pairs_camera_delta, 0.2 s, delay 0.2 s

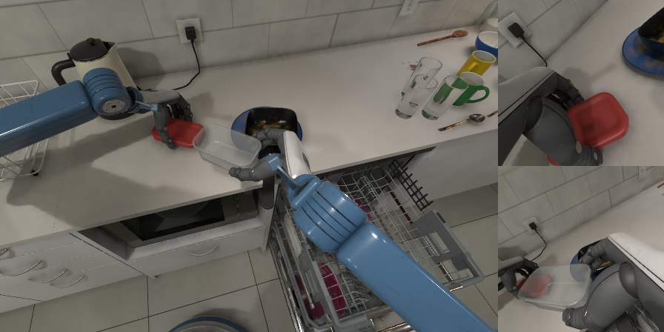R -5 -24 594, -71 2 70, 48 -72 50, 71, tips 21 15 177, 34 108 178, 9 106 178, -15 61 79, -31 59 72. L -233 -122 822, 16 59 79, -29 79 -53, 95, tips 22 -2 176, 30 -118 178, 6 -118 178, -18 -118 173, -39 -116 155. Camera 1533, 0 -56 -83

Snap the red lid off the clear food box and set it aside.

R: position x=+103 y=+22 z=-11 rotation rx=-0.5 ry=+4.2 rz=+4.3 grip=-15 thumb thumb_x=+2 thumb_y=+23 thumb_z=-2 index index_x=-1 index_y=-9 index_z=-1 middle middle_x=+0 middle_y=-12 middle_z=-3 ring ring_x=+0 ring_y=+0 ring_z=+0 little little_x=+1 little_y=+0 little_z=+0 | L: position x=+0 y=+0 z=+1 rotation rx=-0.2 ry=+0.0 rz=+0.0 grip=+7 thumb thumb_x=+0 thumb_y=+4 thumb_z=+0 index index_x=+0 index_y=-7 index_z=+0 middle middle_x=+0 middle_y=-7 middle_z=+0 ring ring_x=+0 ring_y=-7 ring_z=+0 little little_x=+0 little_y=-6 little_z=+0
